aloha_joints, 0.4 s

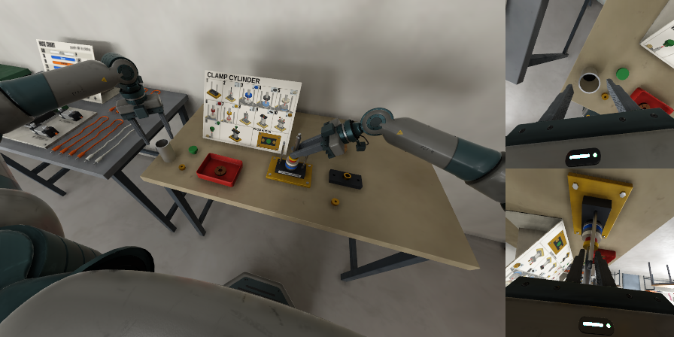R joints 75 39 -81 103 -76 51 -35, 601 -7 122, 1 74 -68, -100 1 0, 24. L joints 90 75 -89 100 -90 90 -117, 537 528 118, 0 -1 -100, 61 -79 1, 80. Torso joints 724. Base. Head 16 51. Camera 129 22 583, 60 17 -78, 27 -96 0
[1.563, 1.304, -1.560, 1.750, -1.569, 1.569, -2.041, 0.63, 1.309, 0.681, -1.411, 1.798, -1.333, 0.882, -0.614, 0.19, 0.724, 0.000, 0.000, 0.000, 0.273, 0.891]

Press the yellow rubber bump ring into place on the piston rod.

[1.563, 1.304, -1.560, 1.750, -1.569, 1.569, -2.041, 0.63, 1.300, 0.680, -1.413, 1.794, -1.337, 0.877, -0.621, 0.19, 0.724, 0.000, 0.000, 0.000, 0.272, 0.891]
